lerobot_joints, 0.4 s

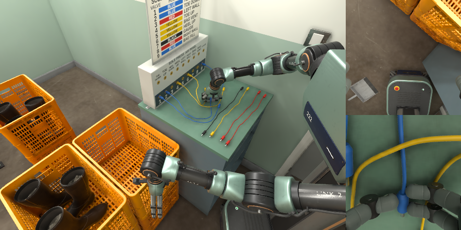R joints -15 56 103 37 -85 13, 371 -539 3, 2 -29 -96, 100 0 2, 8, tips 0 -14 130, 12 11 130, -12 11 131. L joints 44 -17 55 -12 -100 100, 615 83 55, 0 0 -100, 0 -100 0, 126, tips 0 75 145, 12 -74 147, -12 -74 147. Torso joints 779. Base. Camera 528 387 823, 6 -69 -72, -100 -7 -2
{"right_j1.pos": -14.7, "right_j2.pos": 55.8, "right_j3.pos": 102.7, "right_j4.pos": 36.8, "right_j5.pos": -84.7, "right_j6.pos": 12.5, "right_grip.pos": 6, "right_thumb_x.pos": 0.0, "right_thumb_y.pos": -13.9, "right_thumb_z.pos": 130.0, "right_index_x.pos": 11.5, "right_index_y.pos": 10.5, "right_index_z.pos": 130.4, "right_middle_x.pos": -11.5, "right_middle_y.pos": 11.1, "right_middle_z.pos": 131.0, "left_j1.pos": 43.5, "left_j2.pos": -17.0, "left_j3.pos": 55.0, "left_j4.pos": -12.4, "left_j5.pos": -99.6, "left_j6.pos": 99.9, "left_grip.pos": 100, "left_thumb_x.pos": 0.0, "left_thumb_y.pos": 75.1, "left_thumb_z.pos": 145.4, "left_index_x.pos": 11.5, "left_index_y.pos": -74.1, "left_index_z.pos": 146.5, "left_middle_x.pos": -11.5, "left_middle_y.pos": -74.1, "left_middle_z.pos": 146.5, "t1.pos": 779.1, "forward.pos": 0.0, "left.pos": 0.0, "turn_left.pos": 0.0}

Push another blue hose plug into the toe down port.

{"right_j1.pos": -15.3, "right_j2.pos": 57.8, "right_j3.pos": 104.0, "right_j4.pos": 38.4, "right_j5.pos": -85.0, "right_j6.pos": 13.9, "right_grip.pos": 0, "right_thumb_x.pos": 0.0, "right_thumb_y.pos": 6.5, "right_thumb_z.pos": 115.7, "right_index_x.pos": 11.5, "right_index_y.pos": -3.5, "right_index_z.pos": 121.4, "right_middle_x.pos": -11.5, "right_middle_y.pos": -5.9, "right_middle_z.pos": 121.0, "left_j1.pos": 43.5, "left_j2.pos": -17.0, "left_j3.pos": 55.0, "left_j4.pos": -12.4, "left_j5.pos": -99.6, "left_j6.pos": 99.9, "left_grip.pos": 100, "left_thumb_x.pos": 0.0, "left_thumb_y.pos": 75.2, "left_thumb_z.pos": 145.4, "left_index_x.pos": 11.5, "left_index_y.pos": -74.1, "left_index_z.pos": 146.5, "left_middle_x.pos": -11.5, "left_middle_y.pos": -74.1, "left_middle_z.pos": 146.5, "t1.pos": 779.1, "forward.pos": 0.2, "left.pos": -0.1, "turn_left.pos": 0.0}
